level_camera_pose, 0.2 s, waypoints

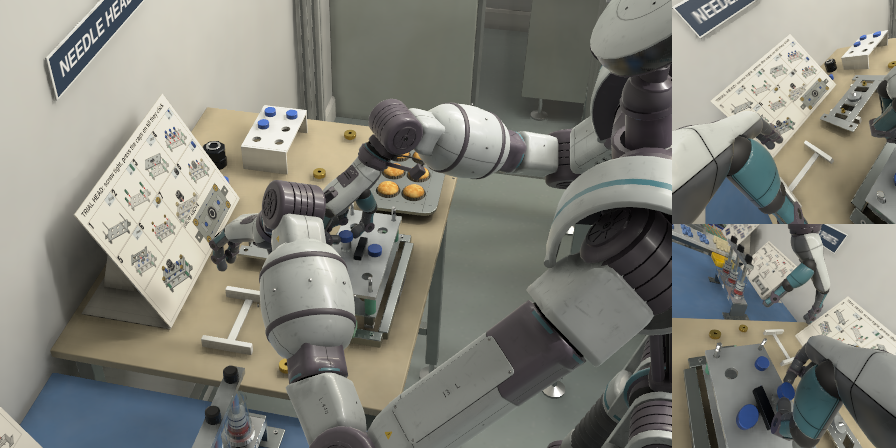R -15 1230 1435, -1 100 1, -92 -1 -40, 11, tips 25 35 133, 26 78 136, 8 55 84. L -175 1186 1292, -1 100 0, 81 0 -59, 119, tips 22 14 152, 30 -130 153, 6 -130 155. Base. Camera 1349, -2 64 77, 100 3 0
R496808609499600501408499460011t500500500i500500500m500500500 L456796573499600500581500441119t500500500i500500500m500500500 B500500500

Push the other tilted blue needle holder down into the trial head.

R496808609499600501415499447008t500501499i500497498 Li500500501m500499500
